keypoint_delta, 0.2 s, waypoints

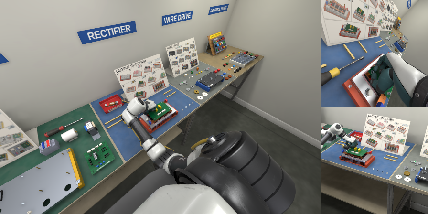R -82 618 513, 4 100 8, 43 -9 90, 0, tips 17 35 106, 19 55 108, 6 43 69, -9 41 62, -21 40 56. Base. Head -40 48. Camera 699, 0 74 67, 100 0 0

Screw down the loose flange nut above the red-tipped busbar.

R497500501501499500501499500t500499500i500501499m500500499r500500500l499500499 B500500500
